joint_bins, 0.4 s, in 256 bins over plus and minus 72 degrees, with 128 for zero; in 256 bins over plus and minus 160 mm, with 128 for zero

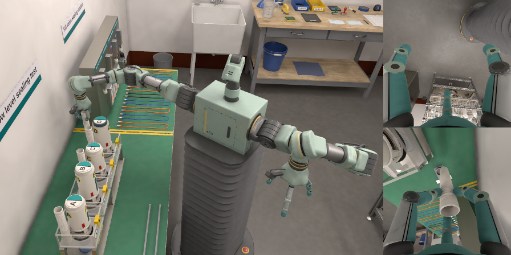R joints 117 99 -116 67 114 -110 110, 225 -773 268, -9 -10 -99, -26 -96 12, 25, tips 0 -19 144, 18 11 145, -19 11 145. L joints 153 74 -116 118 -120 148 -120, 303 398 527, 0 0 -100, -26 -97 0, 142, tips 0 82 147, 71 -41 147, -71 -41 147. Torso joints 491. Base. Camera 1158 539 1447, -65 -42 -63, -57 82 5

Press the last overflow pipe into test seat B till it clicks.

124 112 132 132 138 122 138 72 128 128 128 128 128 128 129 129 128 128 128 128 128 128 128 128 255 128 128 128 128 128 128 128 128 128 128 128 128 128
